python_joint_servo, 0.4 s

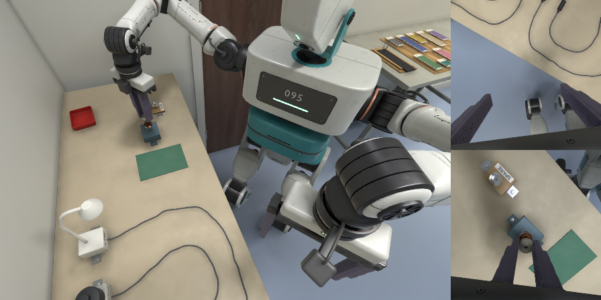R joints 32 112 -24 123 -69 88 24, 294 -433 99, 0 1 -100, 3 100 1, 25. L joints 121 29 -98 80 -64 102 -128, 486 151 215, 0 0 -100, 0 -100 0, 128. Torso joints 258. Base. Camera 658 76 654, -54 -29 -79, -51 86 4
right.servo_j([0.566, 1.950, -0.427, 2.153, -1.207, 1.528, 0.424])
right.gripper.move(0.025)
left.servo_j([2.115, 0.498, -1.711, 1.400, -1.120, 1.773, -2.227])
left.gripper.move(0.128)
torso.move(0.258)
base.move(0.000, 0.000, 0.000)

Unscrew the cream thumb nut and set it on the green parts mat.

right.servo_j([0.657, 1.880, -0.459, 2.151, -1.243, 1.615, -0.425])
right.gripper.move(0.000)
left.servo_j([2.115, 0.500, -1.711, 1.404, -1.120, 1.772, -2.226])
